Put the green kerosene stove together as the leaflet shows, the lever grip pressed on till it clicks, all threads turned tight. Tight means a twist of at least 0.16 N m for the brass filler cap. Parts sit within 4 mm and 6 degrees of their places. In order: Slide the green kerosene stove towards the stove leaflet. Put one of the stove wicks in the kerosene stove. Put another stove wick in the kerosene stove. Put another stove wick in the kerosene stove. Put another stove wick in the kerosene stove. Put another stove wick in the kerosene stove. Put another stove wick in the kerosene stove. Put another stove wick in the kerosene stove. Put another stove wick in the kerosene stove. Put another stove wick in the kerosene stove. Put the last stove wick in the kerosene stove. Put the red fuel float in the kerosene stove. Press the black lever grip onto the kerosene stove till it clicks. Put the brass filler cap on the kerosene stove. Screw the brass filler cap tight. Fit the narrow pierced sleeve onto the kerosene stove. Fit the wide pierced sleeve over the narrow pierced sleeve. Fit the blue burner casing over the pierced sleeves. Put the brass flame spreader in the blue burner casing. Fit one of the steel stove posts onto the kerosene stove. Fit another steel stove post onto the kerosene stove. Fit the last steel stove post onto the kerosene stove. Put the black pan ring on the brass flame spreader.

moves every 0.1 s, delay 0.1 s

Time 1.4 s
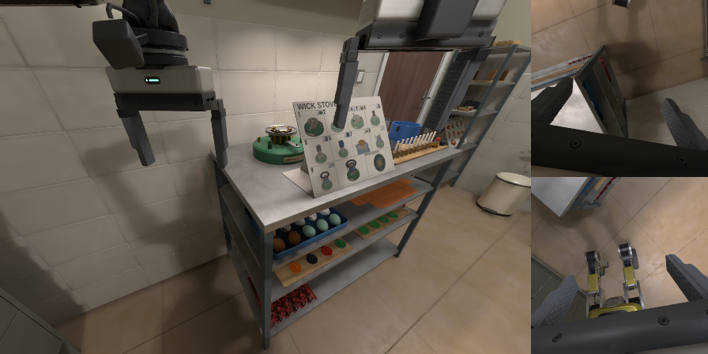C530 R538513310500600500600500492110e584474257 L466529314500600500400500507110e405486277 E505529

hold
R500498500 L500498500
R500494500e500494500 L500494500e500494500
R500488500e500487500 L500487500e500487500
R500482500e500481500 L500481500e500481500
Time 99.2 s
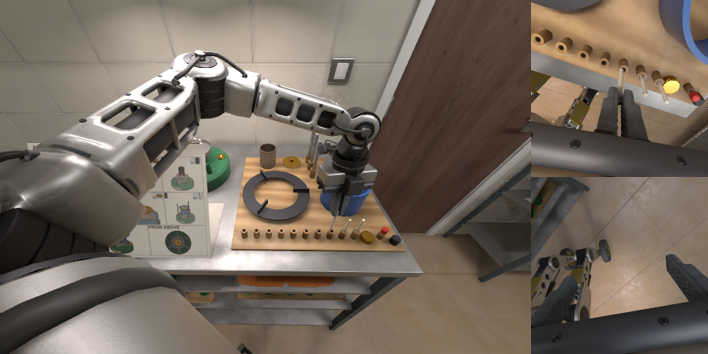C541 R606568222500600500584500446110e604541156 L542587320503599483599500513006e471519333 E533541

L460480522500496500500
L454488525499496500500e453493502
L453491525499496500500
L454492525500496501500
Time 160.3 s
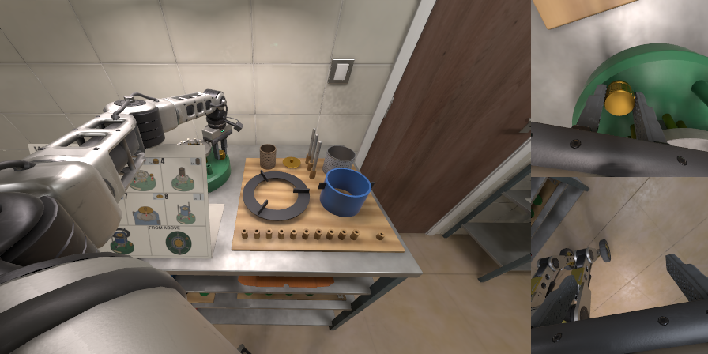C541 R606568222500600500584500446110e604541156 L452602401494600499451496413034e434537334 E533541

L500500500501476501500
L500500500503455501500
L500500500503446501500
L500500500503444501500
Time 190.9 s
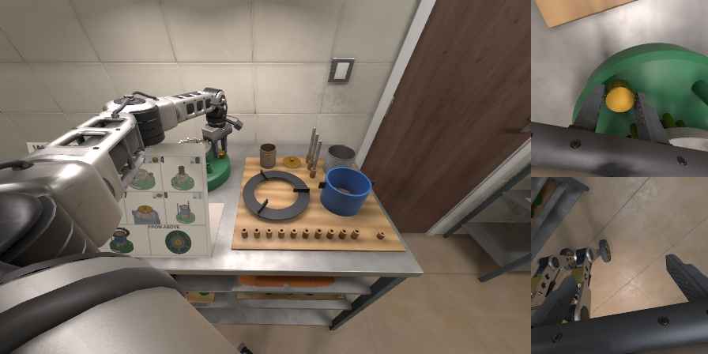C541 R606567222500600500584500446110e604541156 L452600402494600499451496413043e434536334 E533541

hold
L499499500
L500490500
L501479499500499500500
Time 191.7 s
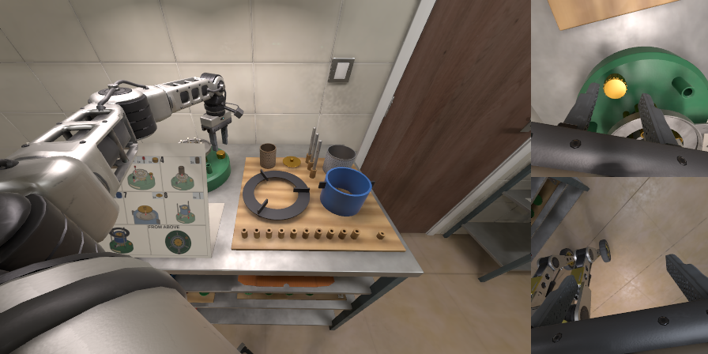C541 R606567222500600500584500446110e604541156 L454588399496600498458496409065e432531333 E533541

L515467484499483497500
L515466484499482496500
L515467485499482496500e492486497
L514469486500483496500
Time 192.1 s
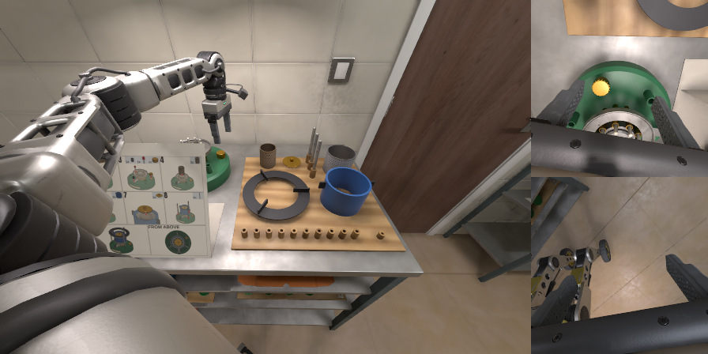C541 R606567222500600500584500446110e604541156 L461574392502600496482497402084e426527331 E533541

L512473487500486497500
L509478490500488498500
L505487495500493499500
L502496498500498499500
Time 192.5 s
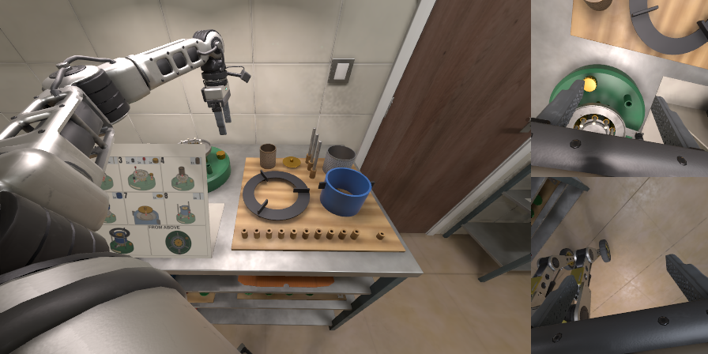C541 R606568222500600500584500446110e604541156 L465564388506600498501498400084e423523330 E533541

hold
hold
B499500499
B493500493
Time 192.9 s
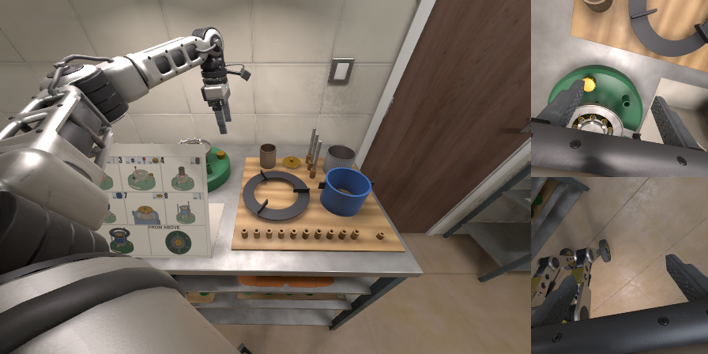C541 R606568222500600500584500446110e604541156 L466563387507600498502497400084e423523330 E533541

B482500480
L500499499 B468501466
R499499497 L501498498 B455502454
R499499497 B446503444
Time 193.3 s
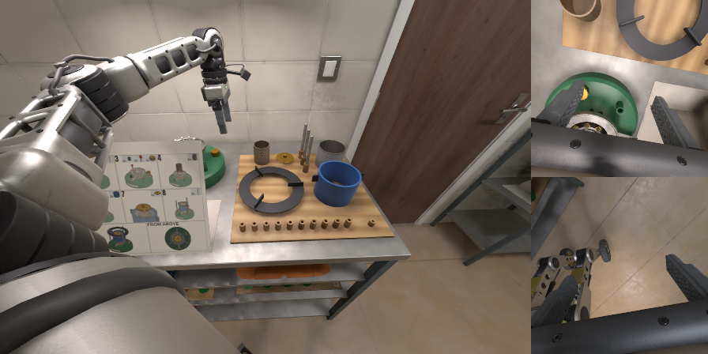C541 R606568222500600500584500446110e606541160 L466563387507600497502497400084e422522330 E533541

L500499499 B440503437
B436504433
B436504433
B439504436
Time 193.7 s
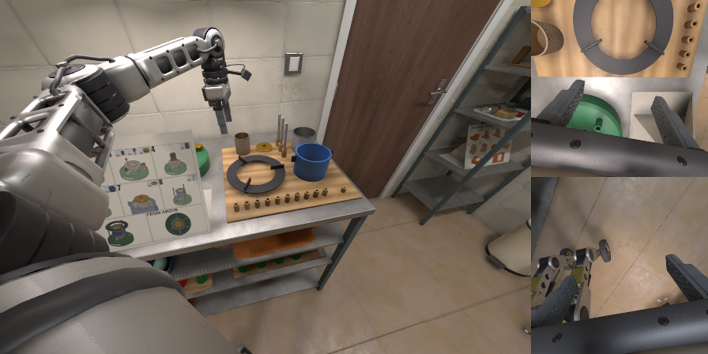C541 R606568222500600500584500446110e607541162 L466563387507600497502497400084e422522331 E533541

B446503442
B454502451
B465501462
B478501476
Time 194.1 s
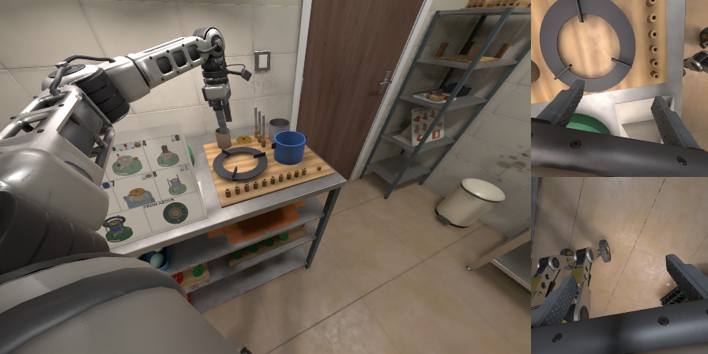C541 R606568222500600500584500446110e606541159 L466563388507600498502498400084e423523331 E533541

R501501502 L499501502 B492501490
R501501503 B505500497
B516500497
B526500492
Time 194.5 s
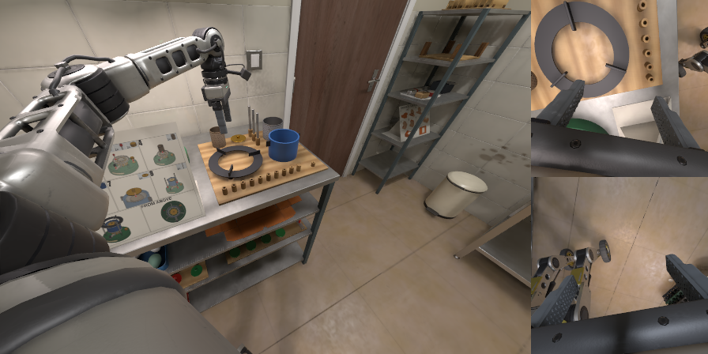C541 R606568222500600500584500446110e604541155 L466563388507600498502498400084e423522329 E533541

B536499488
L500501501 B545499485
B552499483
B558499481
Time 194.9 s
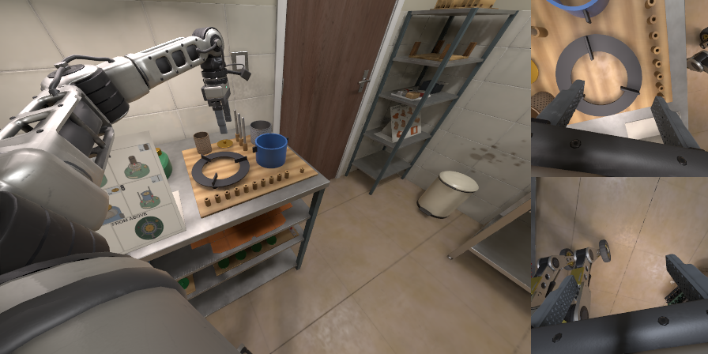C541 R606568222500600500584500446110e603541154 L466563388507600498502498400084e421522327 E533541

R500500501 B564499480
B567499479
L502501501 B569499478
R500500499 L501500500 B568498478
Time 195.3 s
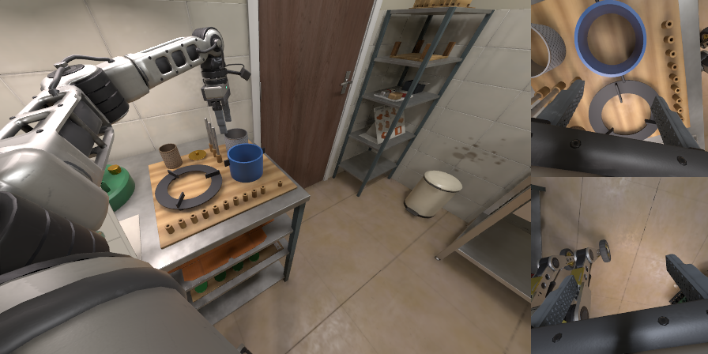C541 R606568222500600500584500446110e603541154 L466563388507600497502497400084e420522326 E533541

R500500499 B566498479
B562499480
B557499482
L499500499 B550499484
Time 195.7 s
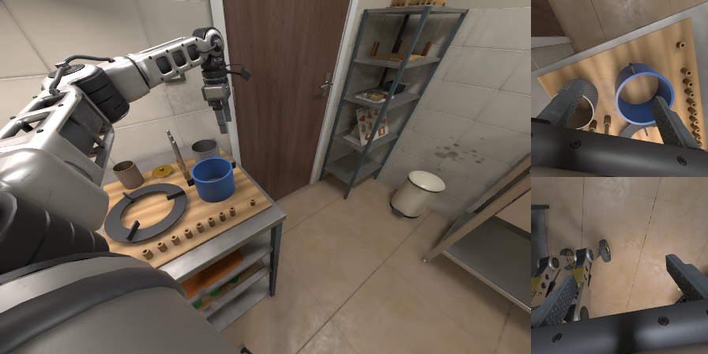C541 R606568222500600500584500446110e603541154 L466563388507600497502497400084e421522326 E533541

B542499486
L499499499 B533500489
B523500493
B512500496
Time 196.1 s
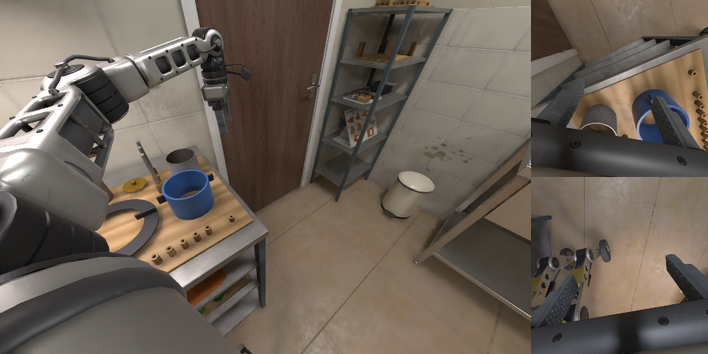C541 R606568222500600500584500446110e603541155 L465563387507600497502497400084e422522328 E533541

B503500501
B499500510
B499500522
R500500502 L499501500 B501500534
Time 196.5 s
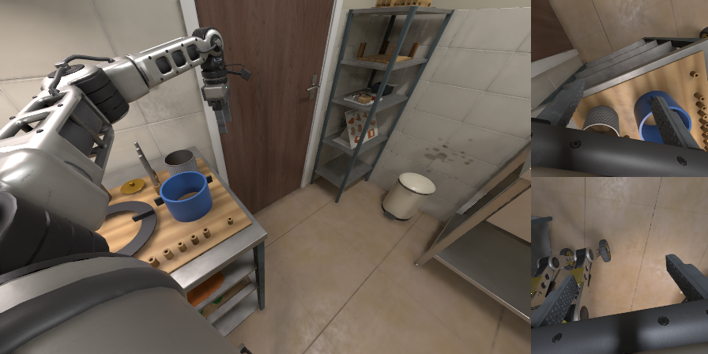C541 R606568222500600500584500446110e604541155 L466563388507600498502497400084e424523331 E533541

B501500545
L499500500 B501500554
L498500500 B500500562
B500500568
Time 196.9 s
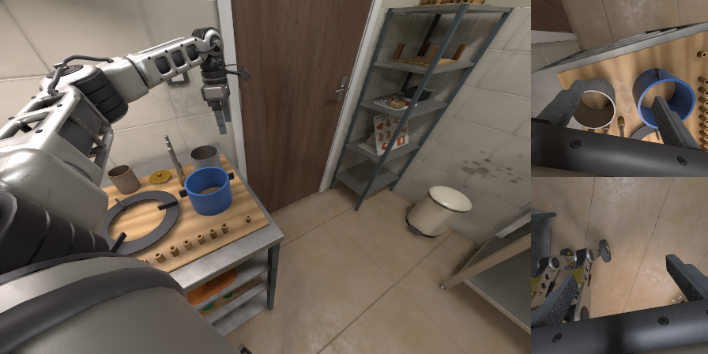C541 R606568223500600500584500446110e603541153 L465563387507600498502497400084e425523331 E533541

R500500501 B500500574
B500500578
B500500580
B500500579
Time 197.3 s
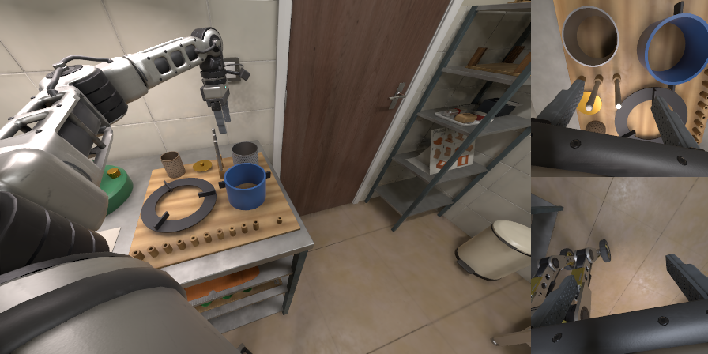C541 R606568223500600500584500446110e602541153 L465563387507600498502497400084e426523331 E533541

B500500577
B500500574
B500500569
B500500562
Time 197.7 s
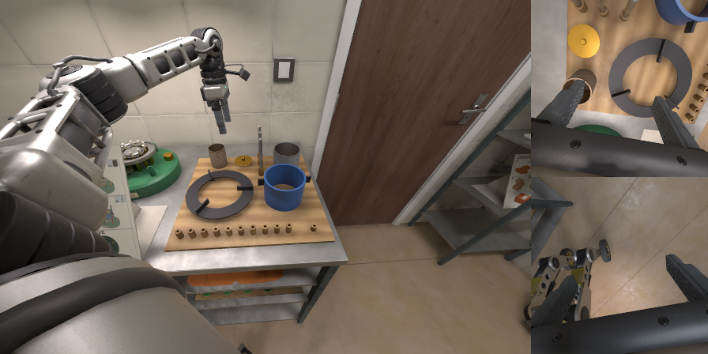C541 R606568223500600500584500446110e603540153 L465563387507600498502497400084e425523331 E533541

B500500554
R500500499 B500500544
L501500500 B500500534
B500500523
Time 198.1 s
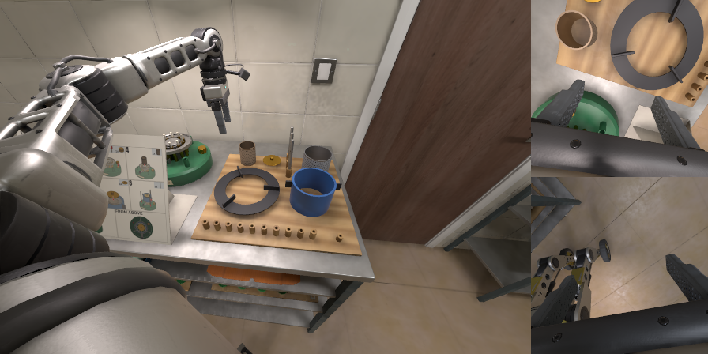C541 R606568222500600500584500446110e604541155 L465563387507600498502497400084e424523330 E533541

B500500511
R500500499 L502500500
hold
hold
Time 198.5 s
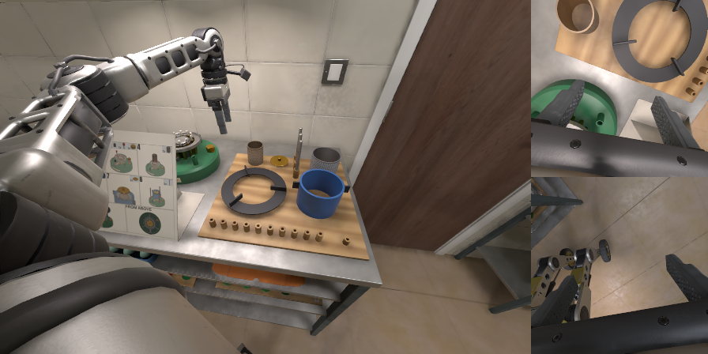C541 R606568222500600500584500446110e604541156 L466563387507600498502497400084e423523330 E533541

hold
L505506505500493498500
L510511510501486497500
L512513512501482496500
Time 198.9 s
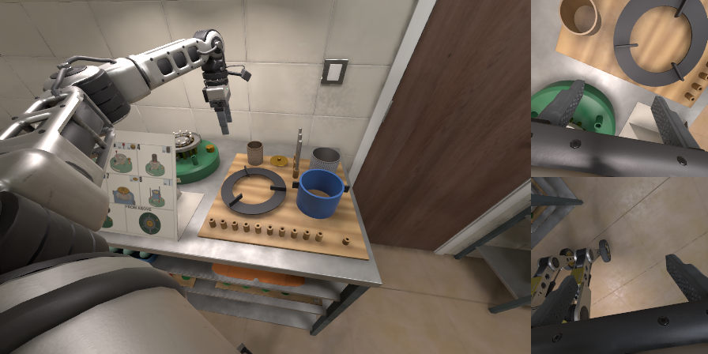C541 R606568222500600500584500446110e604541156 L467565389509600498509497400084e423523330 E533541

L511513512501482496500
L511513512501482496500
L511512512502482496500
L510511511503483496500
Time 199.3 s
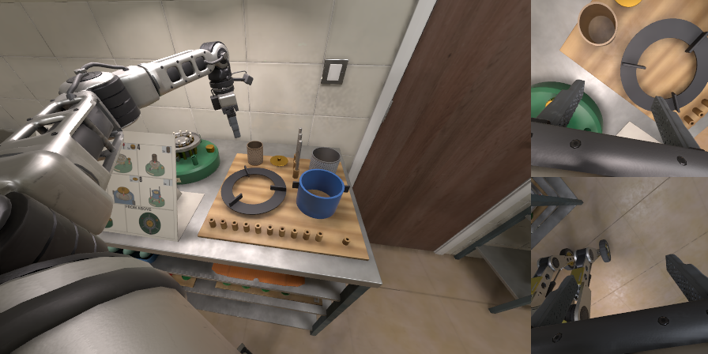C541 R606568222500600500584500446110e604541156 L472571394514599503534498406084e426525331 E533541

L509511511503483496500
L510512512502482497500
L512514514502482497500
L513516515503483497500
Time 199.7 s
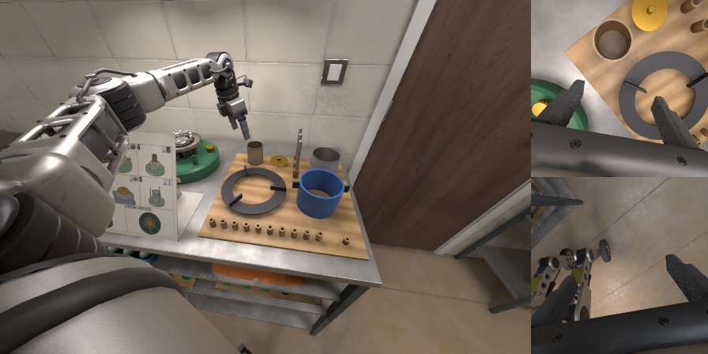C541 R606568222500600500584500446110e604541156 L476575399517598510558498418084e428527332 E533541

L512515515504483497500
L511514514504482497500
L510512512503482497500
L508511511503483498500
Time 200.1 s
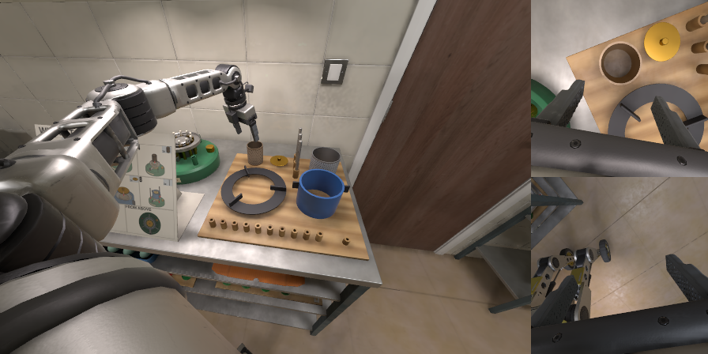C541 R606568222500600500584500446110e604541156 L481582405518596520577499436084e432530333 E533541

L507510510504483498500
L506509510504482498500
L506509509504483499500
L508513509503489500500
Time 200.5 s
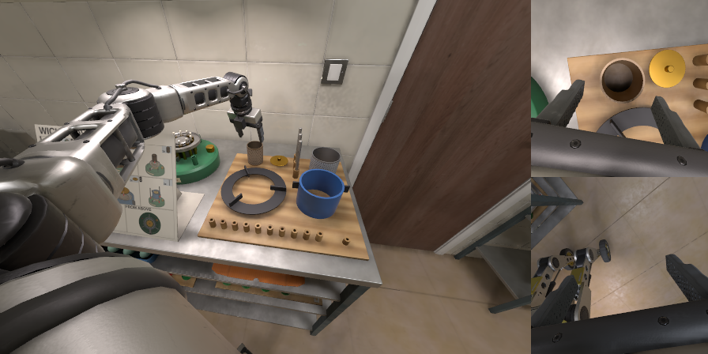C541 R606568222500600500584500446110e604541156 L484586410514595529591499458084e435532334 E533541

L508515509501494500500
L505511507
hold
hold
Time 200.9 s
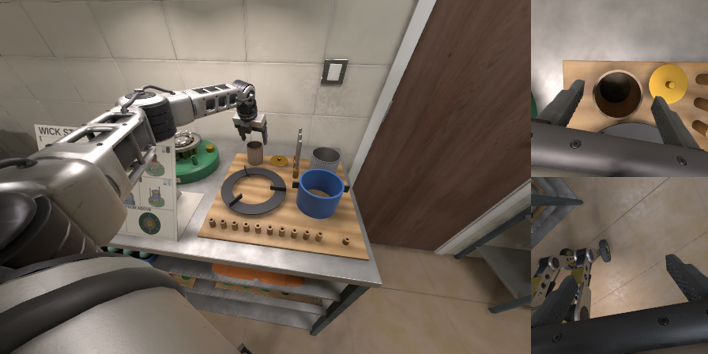C541 R606568222500600500584500446110e604541156 L487591413512594531594500466084e440534335 E533541

hold
hold
L500509500501500500500
L500518501
L500522501
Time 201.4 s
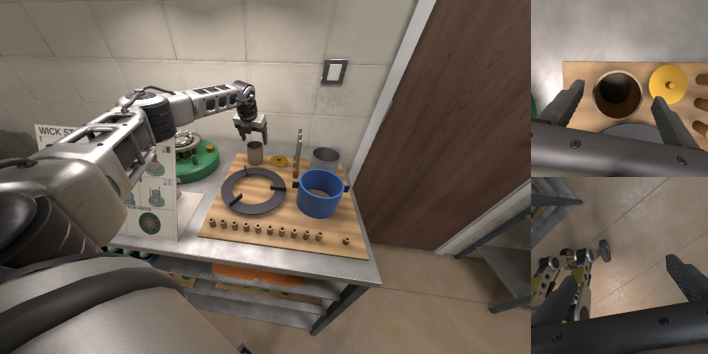C541 R606568222500600500584500446110e604541156 L487592413512594532594500465084e440534335 E533541

L501519500
L501512499
hold
L500500500
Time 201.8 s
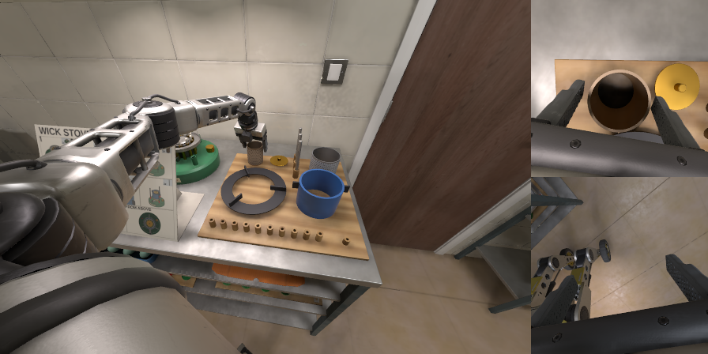C541 R606568222500600500584500446110e604541156 L487600413512594532594500465084e441538335 E533541

L500499500500501500478
hold
hold
hold
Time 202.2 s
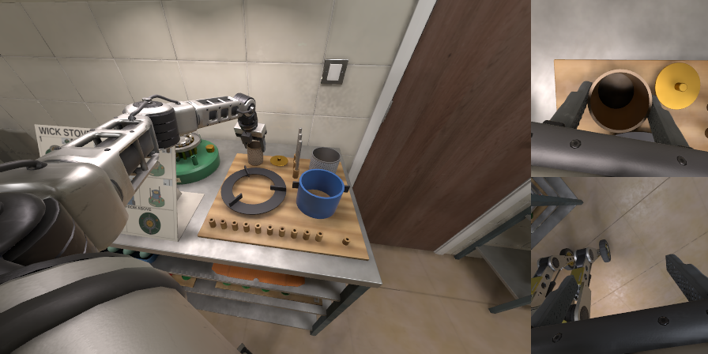C541 R606568222500600500584500446110e604541156 L487600413512594532594500465067e441538335 E533541

L500498500
L499488500500500500492
L496475500
L487464500
L478459499500499500500
